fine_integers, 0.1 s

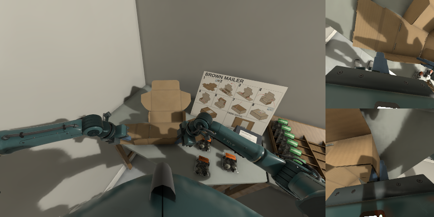R 418 -77 37, 11 41 -91, -99 -3 -13, 3. L 414 176 74, 30 -33 -89, 3 -93 36, 0. Base. Head 0 43. Camera 111 0 562, 73 0 -68, 0 -100 0
41849,-7693,3697,-19930,18806,2887,279,41369,17551,7381,27471,1221,4212,0,0,0,0,-13,7497

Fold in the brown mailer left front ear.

41860,-7700,3403,-19929,18816,2907,0,38239,15251,5405,27685,1119,3341,0,-4,-2,0,-13,7494
